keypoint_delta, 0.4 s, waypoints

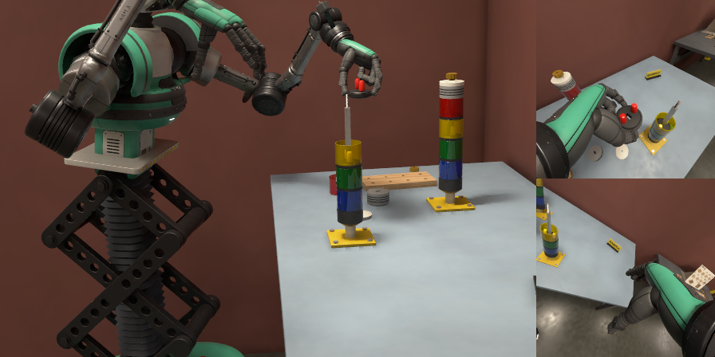R -80 154 1267, 0 100 0, 97 0 -22, 96, tips 15 -12 123, 21 106 124, 4 106 125, -13 107 122, -28 104 102. L 198 258 1639, -17 84 -52, -96 -1 30, 35, tips 16 -13 124, 16 -81 126, 6 -45 63, -10 -42 56, -22 -42 51. Base. Camera 580, -1 27 96, 100 6 0

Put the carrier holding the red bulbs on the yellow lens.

R500500500499500500499500500t500500500i500500500r500500500 L498462437496500510463500506t501486499i501514499m500500500r500500500l501501501 B500500500
